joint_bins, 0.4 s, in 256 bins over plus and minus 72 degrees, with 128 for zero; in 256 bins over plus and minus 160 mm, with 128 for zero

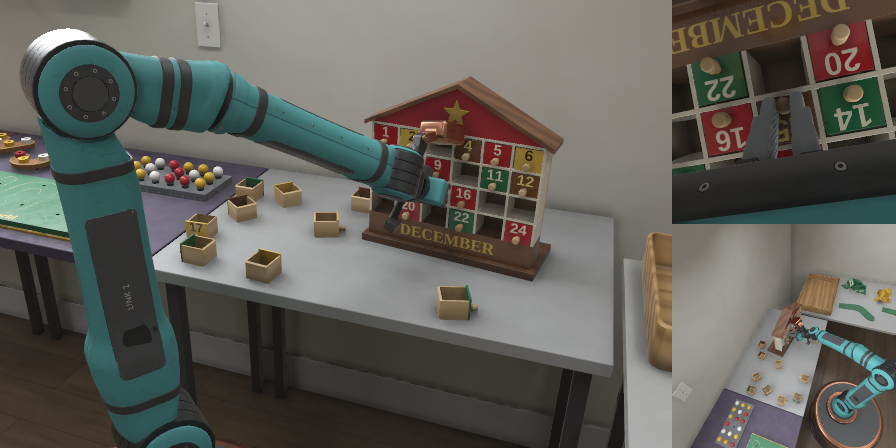R joints 26 -9 127 74 25 -89, 662 -195 136, 85 4 -53, -5 100 0, 13. Base. Camera -515 -685 671, 77 47 -43, 52 -85 1

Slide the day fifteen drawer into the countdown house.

128 128 128 128 128 128 69 128 128 128
